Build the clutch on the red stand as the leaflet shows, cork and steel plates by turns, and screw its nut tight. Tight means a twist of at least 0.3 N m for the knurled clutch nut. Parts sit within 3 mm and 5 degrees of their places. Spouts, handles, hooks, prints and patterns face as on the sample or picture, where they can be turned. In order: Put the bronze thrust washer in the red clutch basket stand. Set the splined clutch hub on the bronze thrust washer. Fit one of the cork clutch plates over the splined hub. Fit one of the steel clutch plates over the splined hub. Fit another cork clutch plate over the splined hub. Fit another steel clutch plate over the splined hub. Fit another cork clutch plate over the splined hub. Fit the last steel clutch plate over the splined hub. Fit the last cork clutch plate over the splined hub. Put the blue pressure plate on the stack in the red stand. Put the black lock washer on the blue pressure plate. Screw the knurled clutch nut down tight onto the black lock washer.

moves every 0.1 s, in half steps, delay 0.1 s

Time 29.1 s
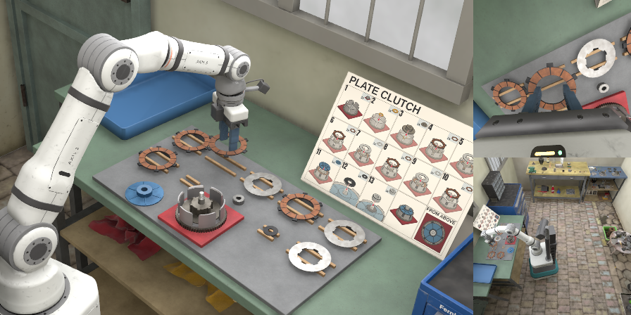C536 R504771641500600500545500411043e441683577

R474472403500508500500
R471486395500508500500
R471494395500508500500
R471498395498508501500
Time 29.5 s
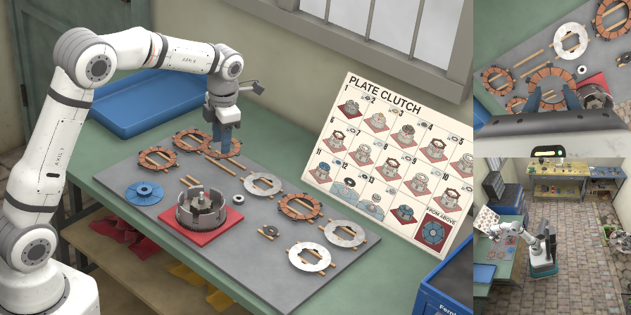C536 R499766621500600501540500408043e431674563

R471496395498508501500
R471496395500508500500
R472504402500506500500
R476514415499506498500
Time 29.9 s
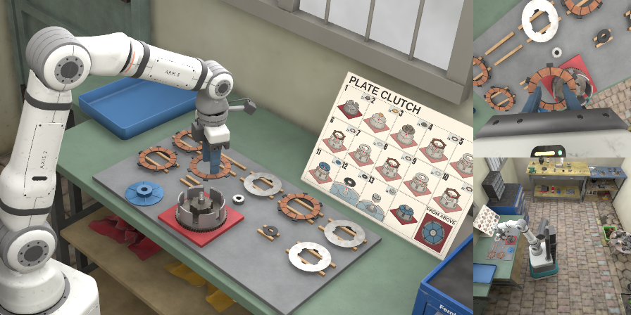C536 R494766600500600501535501406043e421669552

R485526441497506500500
R492536467
R498538489
R499534498
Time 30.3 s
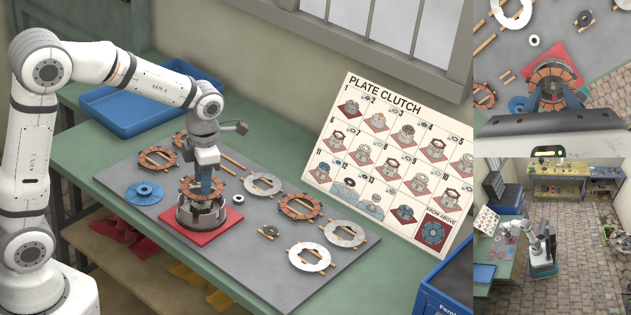C536 R491771589500600500532500405043e420669550

R498522501
hold
hold
hold
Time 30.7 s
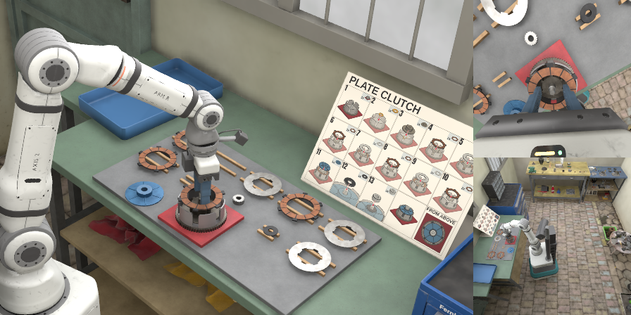C536 R491775589500600500532500405043e421669550

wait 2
R502504499
R502508499
R500514500
R500516500
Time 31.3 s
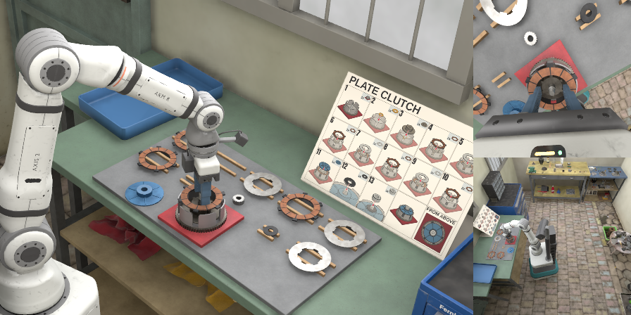C536 R491776589500600500532500405043e422669551

R500516500
R500512500
hold
hold
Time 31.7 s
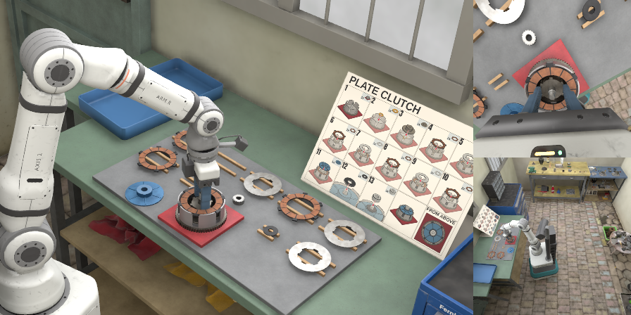C536 R491780589500600500532500405043e423670551

hold
hold
R500500500502500499490
hold
hold
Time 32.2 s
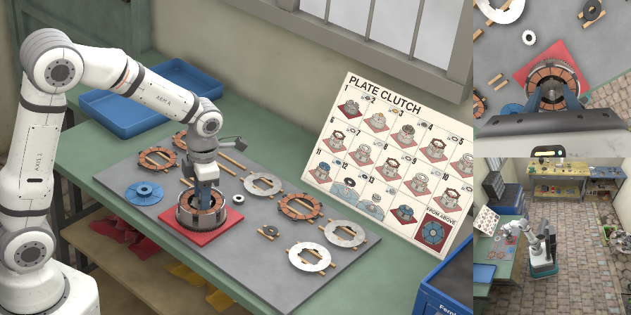C536 R491780589501600501532500405033e423669551

hold
hold
hold
R500482500498500501488
R500462500
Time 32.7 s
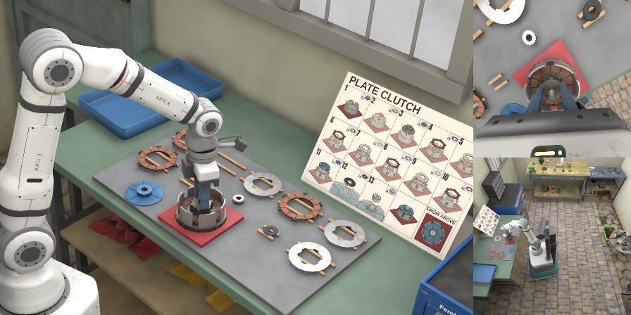C536 R491779589500600500532500405033e423669551

R500438500500500500500
R507430505
R531440526500496500500
R556464549500492500500
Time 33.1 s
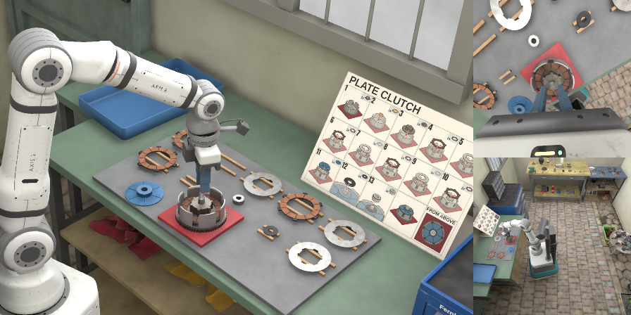C536 R493766591501600500533500405021e419669550

R578492567500488500500
R583506573500488500500
R587514575500486500500
R587516575500486500500
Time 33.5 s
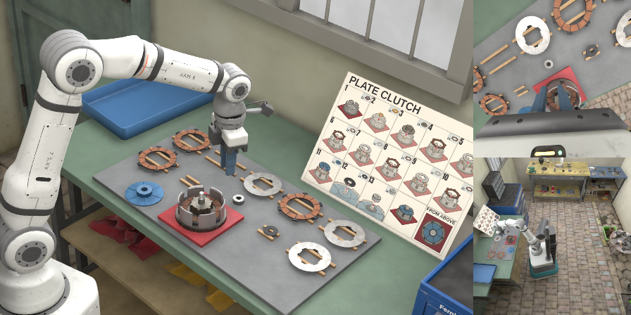C536 R509765605500600500541500409021e435675560

R583520573500488500500
R578528567502488499500
R560542553502488499500
R543554537502490499500
